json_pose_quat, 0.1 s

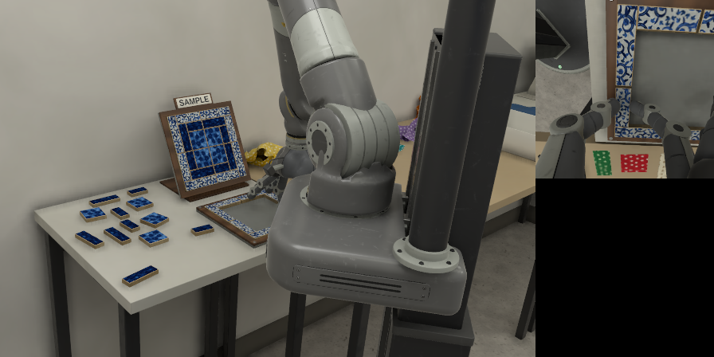R 185 -407 838, 0 0 -100, 77 -64 0, 13, tips 0 -19 176, 30 124 158, 0 17 178, -30 124 157. Base. Camera 52 917 1482, 14 -91 -39, -98 -17 6
{"arm": {"position": [0.185, -0.407, 0.838], "rotation": [0.000, 0.905, 0.426, -0.002], "gripper": 0.013, "thumb": [0.000, -0.019, 0.176], "index": [0.030, 0.124, 0.158], "middle": [0.000, 0.017, 0.178], "ring": [-0.030, 0.124, 0.157]}, "base": [0.000, 0.000, 0.000]}

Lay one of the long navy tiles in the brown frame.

{"arm": {"position": [0.184, -0.406, 0.842], "index": [0.030, 0.124, 0.157]}}
